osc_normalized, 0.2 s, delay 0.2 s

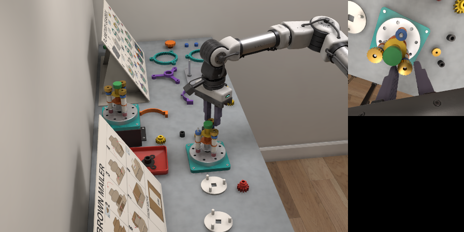R 655 -257 927, 0 0 -100, 59 -81 0, 29. Base. Camera 900 931 1740, -9 -83 -55, -99 12 -3

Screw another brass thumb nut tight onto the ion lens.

[0.009, -0.003, 0.000, 0.001, 0.000, 0.665, 0.48, 0.000, 0.000, 0.000]
